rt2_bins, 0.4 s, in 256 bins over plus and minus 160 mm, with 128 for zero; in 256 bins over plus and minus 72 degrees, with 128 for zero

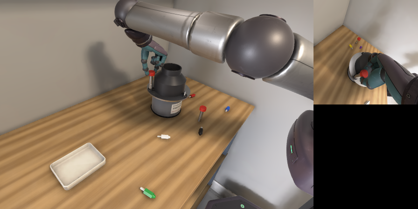R 657 32 196, 0 0 -100, -25 -97 0, 14, tips 15 27 124, 15 67 125, 7 45 63, -10 43 56, -22 42 51. Base. Camera 307 546 483, 42 -70 -58, -82 -56 8

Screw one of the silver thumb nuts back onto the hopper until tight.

0 128 128 128 128 128 206 201 128 126 128 128 130 128 128 128 133 129 125 131 128 126 130 128 128 128
